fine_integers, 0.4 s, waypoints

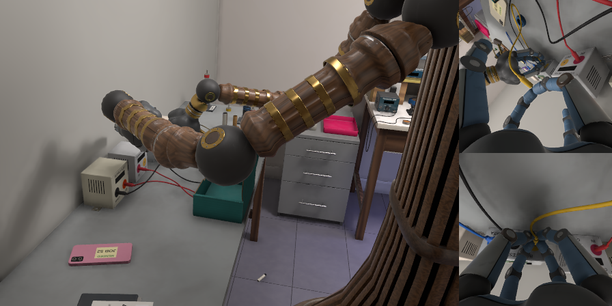R 749 -281 847, 54 -2 -84, 56 75 34, 9, tips 0 -13 178, 15 1 179, 1 16 178, -14 -2 178. L 739 -121 974, -3 -82 -57, 2 57 -82, 0, tips 0 6 162, 116 0 177, -1 -9 163, -116 0 177. Base. Camera 333 1026 1465, 12 -90 -42, -99 -16 5
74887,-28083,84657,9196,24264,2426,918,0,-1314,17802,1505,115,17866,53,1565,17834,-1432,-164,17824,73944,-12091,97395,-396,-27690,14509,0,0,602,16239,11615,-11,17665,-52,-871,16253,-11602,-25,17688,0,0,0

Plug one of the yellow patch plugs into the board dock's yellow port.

75562,-28130,84549,9206,24251,2433,0,0,566,16604,-1301,-150,16056,4,-1419,15836,1367,156,15923,73886,-12128,97422,-397,-27689,14505,0,0,-512,15233,11676,-11,17668,-47,929,14693,-11595,-25,17689,2,21,5
